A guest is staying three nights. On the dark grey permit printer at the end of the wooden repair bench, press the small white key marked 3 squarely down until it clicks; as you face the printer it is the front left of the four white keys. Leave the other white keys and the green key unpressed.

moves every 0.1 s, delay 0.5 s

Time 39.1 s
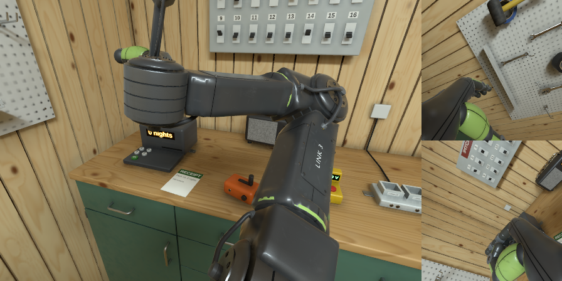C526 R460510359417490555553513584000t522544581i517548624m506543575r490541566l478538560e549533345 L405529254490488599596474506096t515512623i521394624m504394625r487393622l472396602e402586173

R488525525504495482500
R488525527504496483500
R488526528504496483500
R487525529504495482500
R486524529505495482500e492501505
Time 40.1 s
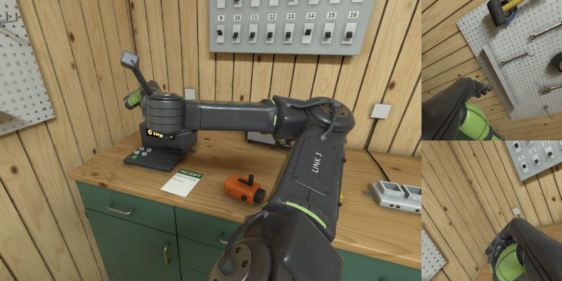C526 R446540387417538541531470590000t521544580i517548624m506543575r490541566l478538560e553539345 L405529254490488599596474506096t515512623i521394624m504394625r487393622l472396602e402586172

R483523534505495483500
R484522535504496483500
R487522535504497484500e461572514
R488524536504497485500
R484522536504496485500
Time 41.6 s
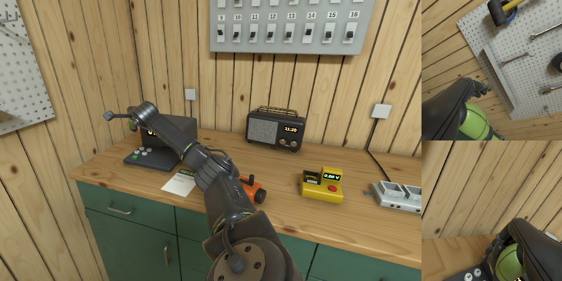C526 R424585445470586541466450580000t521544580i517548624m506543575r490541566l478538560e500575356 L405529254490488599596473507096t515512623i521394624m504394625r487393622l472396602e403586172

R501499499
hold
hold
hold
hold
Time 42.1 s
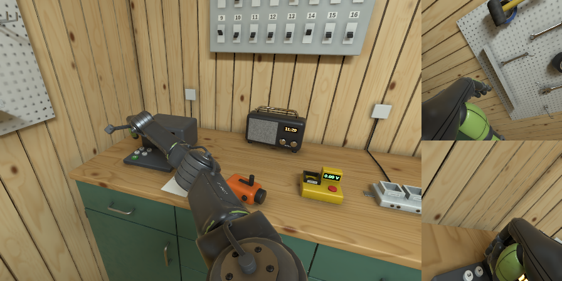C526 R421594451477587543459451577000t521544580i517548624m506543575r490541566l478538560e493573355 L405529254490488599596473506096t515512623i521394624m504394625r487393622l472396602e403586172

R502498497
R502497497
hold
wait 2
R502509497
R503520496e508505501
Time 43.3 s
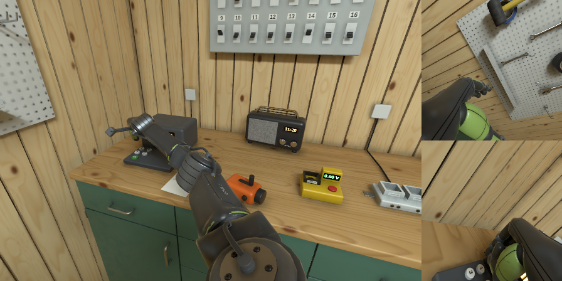C526 R422599450477587543460451578000t521544580i517548624m506543575r490541566l478538560e496574355 L405529254490488599596473506096t515512623i521394624m504394625r487393622l472396602e403586172

R501508498
R500506498
R500505498i499503501
hold
R501503499
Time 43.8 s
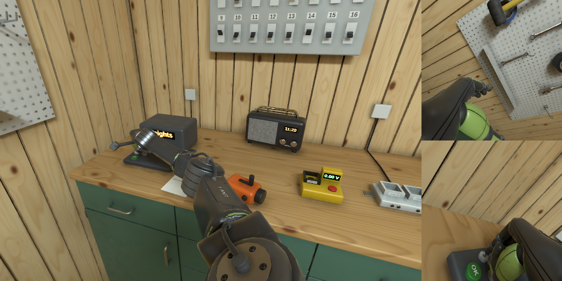C526 R423610450477587543460451578000t521544580i517548624m506543575r490541566l478538560e497578355 L405529254490488599596473506096t515512623i521394624m504394625r487393622l472396602e403586172

Ri500502501
hold
R500501499i500499500
R500494499i500497499
R501484498
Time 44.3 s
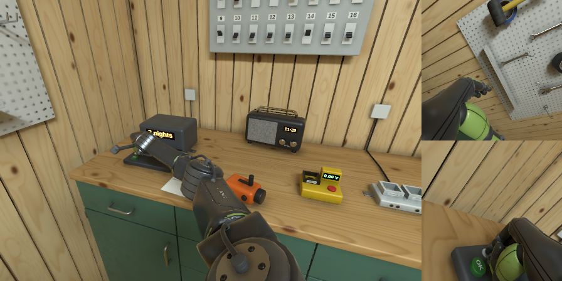C526 R423611450477587543460451577000t521544580i517549625m506543575r490541566l478538560e496579355 L405529254490488599596474506096t515512623i521394624m504394625r487393622l472396602e402586173

R503472494
R505464490
R508460485i500501500
R510460480
R513462476
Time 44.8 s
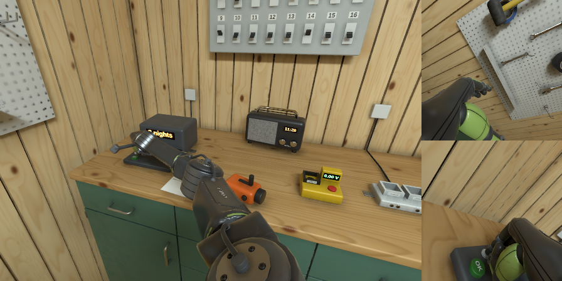C526 R423609449477587543460451578000t521544580i517547624m506543575r490541566l478538560e497578355 L405529254490488599596473506096t515512623i521394624m504394625r487393622l472396602e403586172

R514465474i500499500
R514470474
R513475475i500499500
R511481479i500501500
R508487485
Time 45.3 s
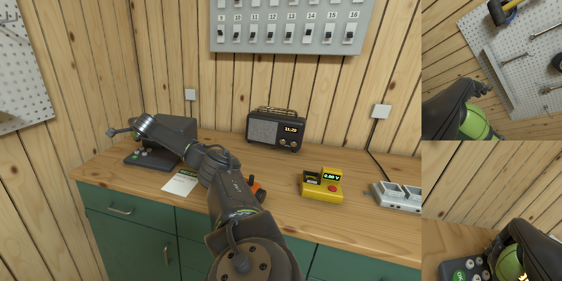C526 R427589441477587544460451577000t521544580i517548624m506543575r490541566l478538560e510572358 L405529254490488599596474506096t515512623i521394624m504394625r487393622l472396602e402586172

R504493492
hold
Ri500502501
hold
R501498498
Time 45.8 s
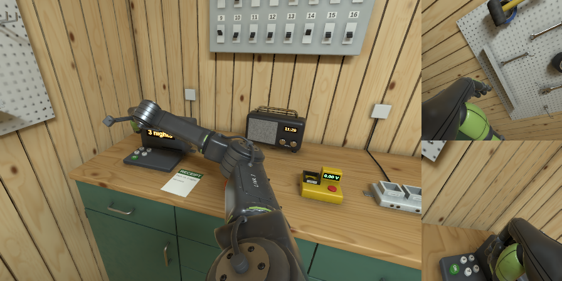C526 R433578430477587544460451577000t521544580i518546624m506543575r490541566l478538560e521567358 L405529254490488599596474506096t515512623i521394624m504394625r487393622l472396602e402586172

Rt500500508i499509503m500500504r500499501
Rt498492529i499527505m499503520r499498513l501499505
Rt496467542i501540503m498524542r498508537l500501526
Rt495449532i503545498m498555543r497545552l497525546
Rt497456513i503529497m499551527r498561539l492559537
Rt498474499i503520495m500535507r499549515l494559515
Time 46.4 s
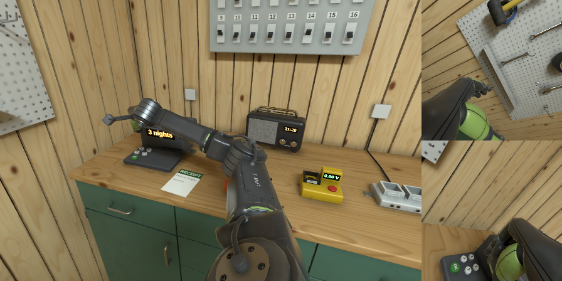C526 R433577430477587543460451577000t521544581i518548625m506543575r490541566l478538560e522567358 L405529254490488599596473506096t515512623i521394624m504394625r487393622l472396602e402586172

Rt499489498m500516500r501522500l499534498
Rr500512498l501513495
Rl501507496
Ri500501500
Rl500502499
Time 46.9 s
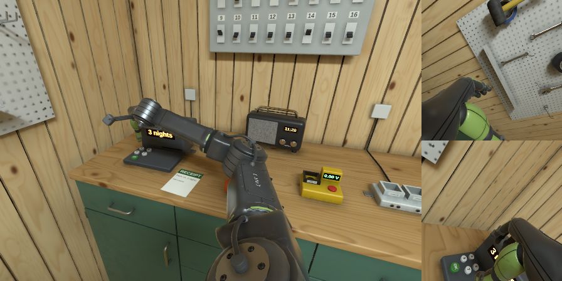C526 R433578430477587543460451577087t516495625i520598627m504595626r487589624l473579609e522567358 L405529254490488599596473506096t515512623i521394624m504394625r487393622l472396602e402586172

hold
hold
Rl500501500
hold
hold
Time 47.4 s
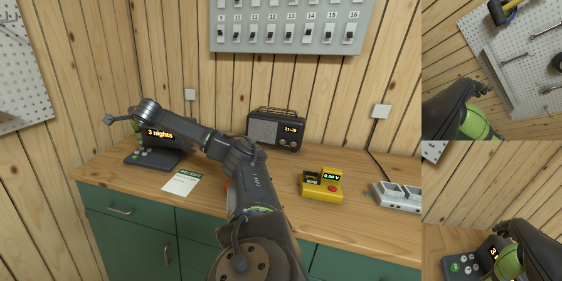C526 R433577430477587543460451577096t515488623i521606624m504606625r487607622l472604602e522567358 L405529254490488599596473506096t515512623i521394624m504394625r487393622l472396602e402586172

hold
hold
hold
hold
hold
hold
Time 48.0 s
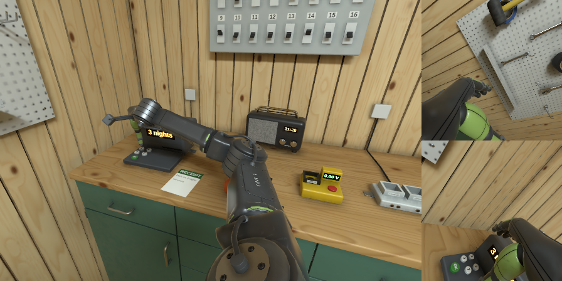C526 R433577430477587543460451577096t515487623i521606624m504606625r487607622l473603603e522567358 L405529254490488599596473506096t515512623i521394624m504394625r487393622l472396602e402586172

hold
hold
hold
hold
hold
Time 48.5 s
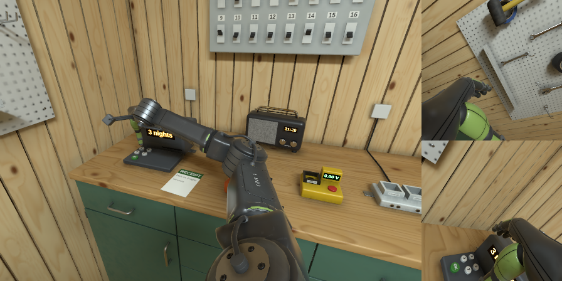C526 R433577430477587543460451577096t515487623i521606624m504606625r487607622l473603603e522567358 L405529254490488599596473506096t515512623i521394624m504394625r487393622l472396602e402586172

done
